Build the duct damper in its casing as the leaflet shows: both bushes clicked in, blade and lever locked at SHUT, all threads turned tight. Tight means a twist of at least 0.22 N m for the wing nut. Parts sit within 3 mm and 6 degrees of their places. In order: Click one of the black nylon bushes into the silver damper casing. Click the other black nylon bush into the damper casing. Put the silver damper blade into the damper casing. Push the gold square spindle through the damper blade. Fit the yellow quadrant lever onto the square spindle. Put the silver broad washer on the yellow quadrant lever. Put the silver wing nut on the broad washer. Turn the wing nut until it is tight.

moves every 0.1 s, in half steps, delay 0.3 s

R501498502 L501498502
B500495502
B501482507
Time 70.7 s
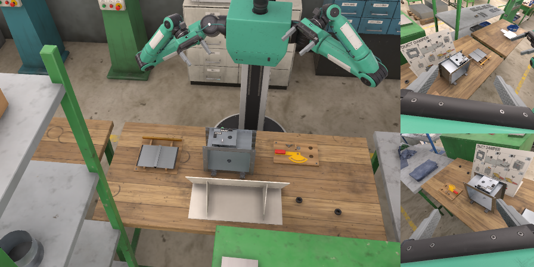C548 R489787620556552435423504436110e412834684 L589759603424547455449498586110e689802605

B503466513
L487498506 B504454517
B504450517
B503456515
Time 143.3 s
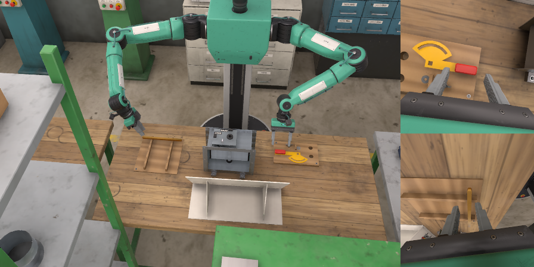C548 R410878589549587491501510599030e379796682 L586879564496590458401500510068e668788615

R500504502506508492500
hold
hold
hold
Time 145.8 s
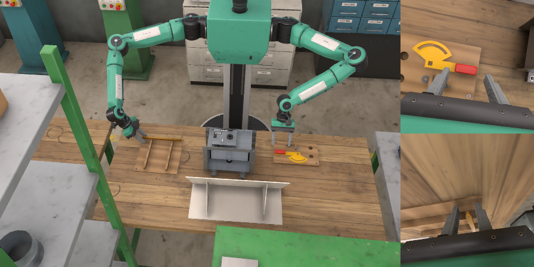C548 R413892590557582494511500599030e381802676 L586879564496590458401500510068e668788615

R500498502
hold
hold
hold
hold
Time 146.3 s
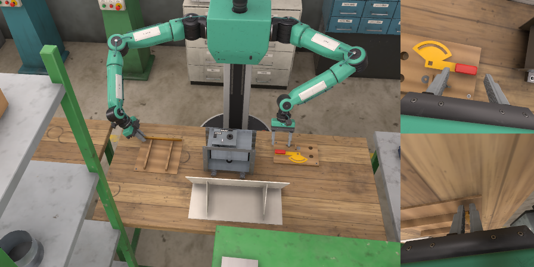C548 R413892590557582494511500599009e381802676 L586879564496590458401500510068e668788615

hold
R504480501
R508460500499498502500
R520440499493494506500
R536430498490488511500
R554426493486482518500
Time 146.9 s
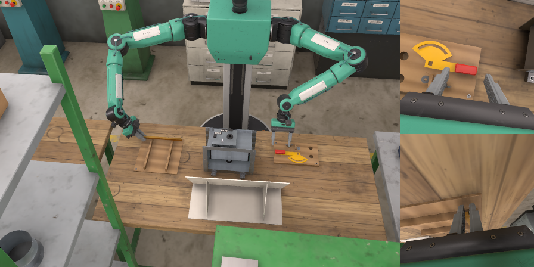C548 R413888590556583494511500599009e381801677 L586879564496590458401500510068e668788615

R569428488482480521500
R577430486479478524500e503470487 Le498502499
R579432485479476524500
R579432487481476523500
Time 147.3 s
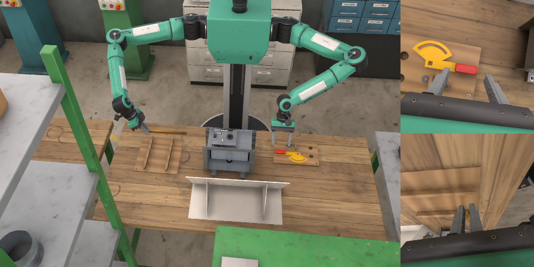C548 R423874588546588491498511599009e380796680 L586879564496590457401500510068e668788615

R579432487480478521500
R581434485480478521500
R581434485481476523500
R581434485481476523500
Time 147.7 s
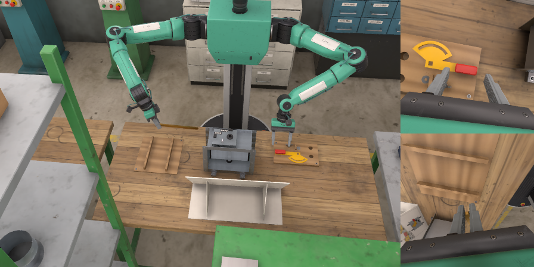C548 R440860584531594483478524595009e381789675 L586879564496590457401500510068e668788615

R580432483481476523500e531454439
R580432483481478523500
R578430483479478525500
R578430483479476525500
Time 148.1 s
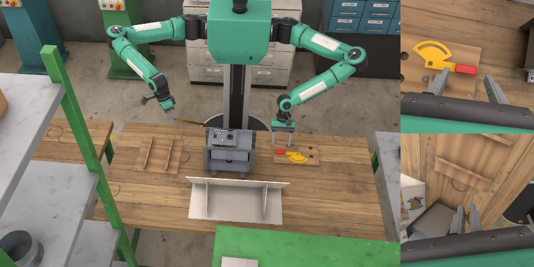C548 R456847580518595474457531585009e386782665 L586879564496590458401500510068e668788615

R578428483481476523500
R578428483481478523500
R576426484479478524500e563440444
R576426484479476524500
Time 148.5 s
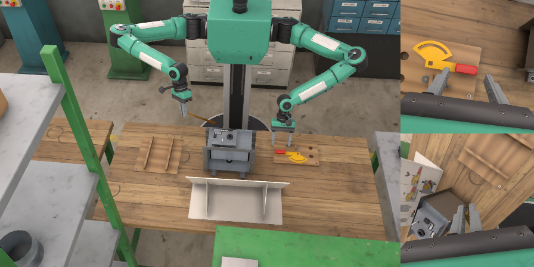C548 R473832576505592462438533571009e395771652 L586879564496590458401500510068e668788615

R575424486479476525500
R575422486481476525500
R575422488481478523500e572440466
R575422488479478524500
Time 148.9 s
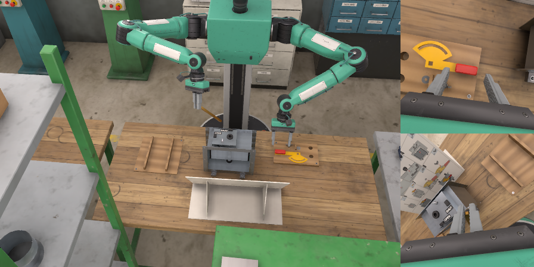C548 R489817572496585448421529554009e408758641 L586879564496590458401500510068e668788615

R576422490479476524500
R570428492479476525500
R561438490479478525500
R552450486479478524500
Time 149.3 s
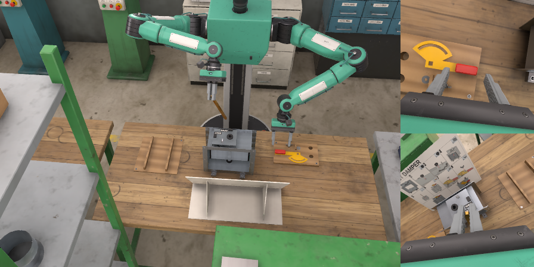C548 R505801569491576435409520536009e423746635 L587879564496590458401500510068e668788615

R540464486481478523500e542474494
R526478488484480520500
R515490492487486513500
R503496497493492506500
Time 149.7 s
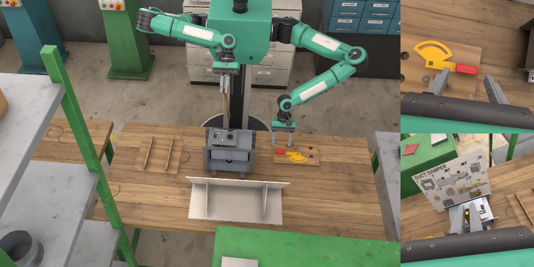C548 R517791566490564423402506518009e434738633 L587879564495590458401500510068e668788615

R498498500
R497498503500500500500
hold
R500498502
